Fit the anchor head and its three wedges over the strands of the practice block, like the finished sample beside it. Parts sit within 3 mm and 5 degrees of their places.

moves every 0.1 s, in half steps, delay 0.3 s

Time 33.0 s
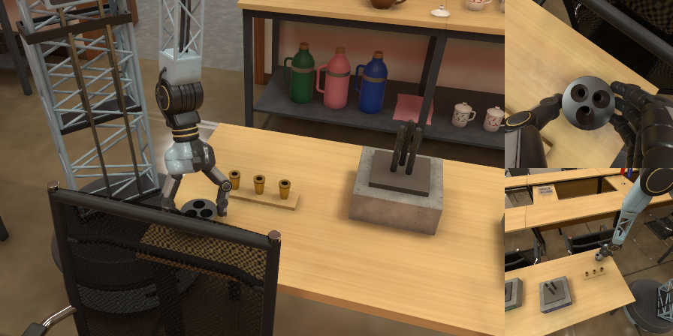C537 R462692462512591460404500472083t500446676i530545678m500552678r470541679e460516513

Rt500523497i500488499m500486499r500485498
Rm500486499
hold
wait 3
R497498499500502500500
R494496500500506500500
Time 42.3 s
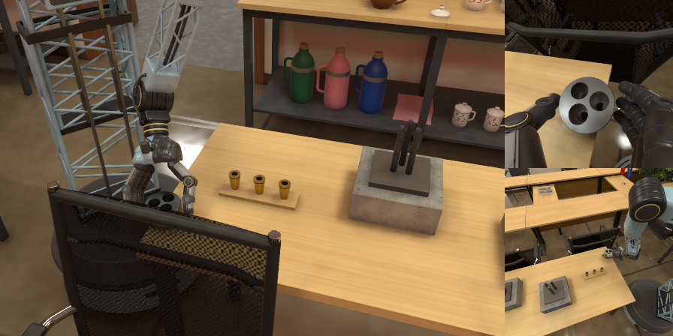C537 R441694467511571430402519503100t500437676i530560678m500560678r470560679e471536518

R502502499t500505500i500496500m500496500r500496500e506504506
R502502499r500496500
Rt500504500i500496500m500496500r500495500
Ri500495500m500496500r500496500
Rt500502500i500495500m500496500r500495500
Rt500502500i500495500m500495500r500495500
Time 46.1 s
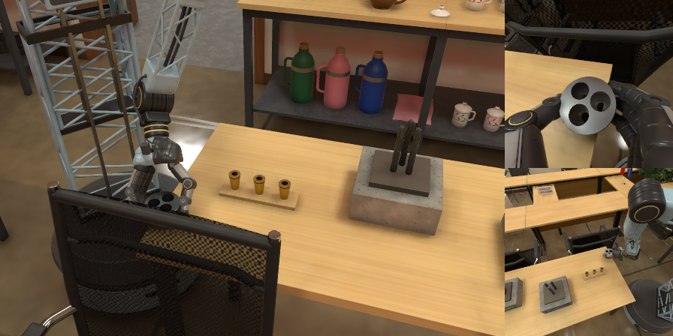C537 R441694467511571430402519504079t500450676i530539678m500552678r470545678e472537518

R499472504
R499478504
hold
hold
hold
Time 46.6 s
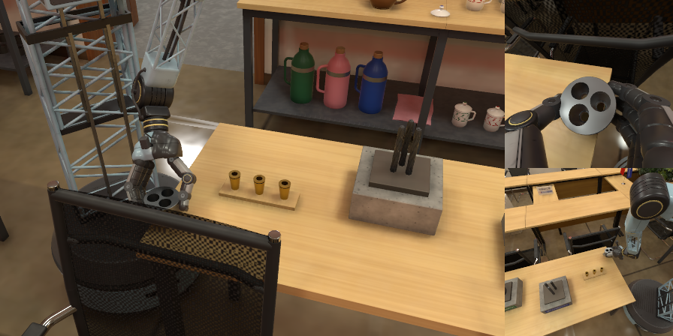C537 R441690467512571430402519503079t500450676i530539678m500552678r470545678e471532519

hold
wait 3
R520474504500498500500
R544456507500496500500e509450535
R570442509e514432552
R580440514502496499500e515430560
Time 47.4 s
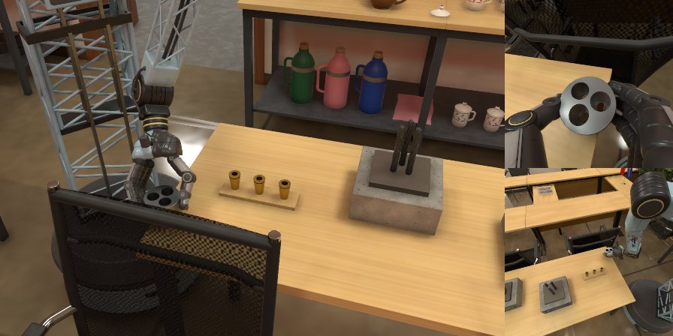C537 R441690467512571430402519503079t500450676i530539678m500552678r470545678e471532519

R590440513
R588442514500496500500
R590442513499496498500
R590442513499494498500e510452566
R590444513e512456570
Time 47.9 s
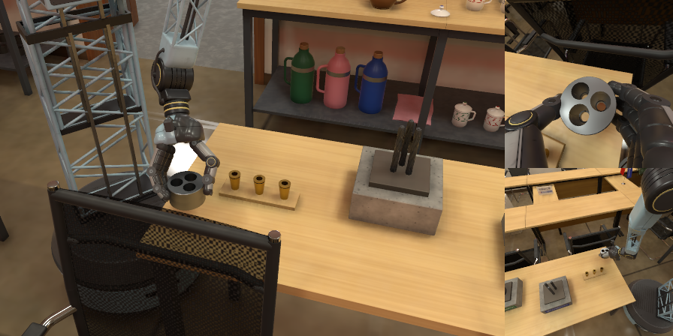C537 R458679469514571431402519500079t500450676i530539678m500552678r470545678e475518531

R589446516500496500500e508460565
R591444515500496500500e505464561
R589444516500494500500e505468561
R591444515502494499500e505472561
R591446517502494499500e505476561
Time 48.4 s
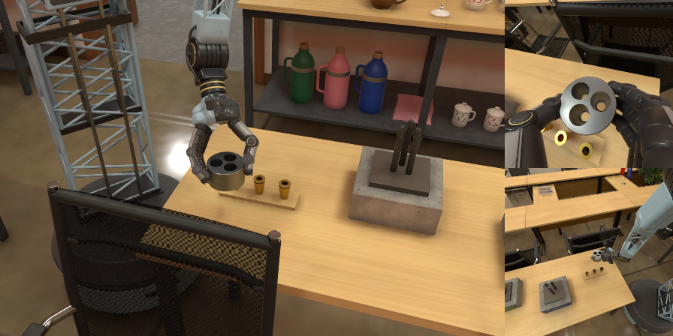C537 R482667472517571431402520496079t500450676i530539678m500552678r470545678e478506547

R591446515499494498500e507482563
R589446516499494498500e508484565
R590446518500494500500
R590446518500494500500
R590444518499494498500
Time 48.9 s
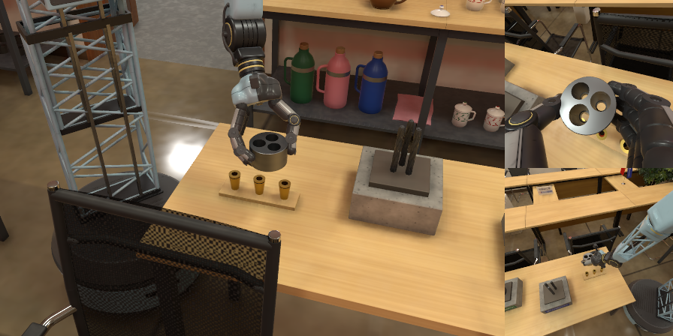C537 R508654475521571432402520491079t500450676i530539678m500552678r470545678e481498566

R589446516499494498500
R589446516499492498500e519520580
R589448516500494500500e524534589
R589448516500494500500e528550594
R591450517499494498500
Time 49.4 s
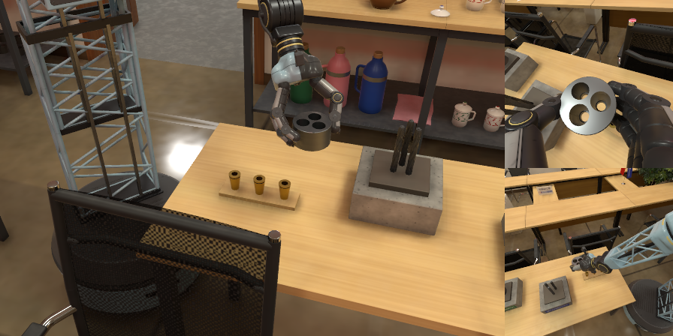C537 R529644477524571434403520487079t500450676i530539678m500552678r470545678e483498580

R591456517
R595460516497496499500
R597466515
R594472512497496499500
R586482513
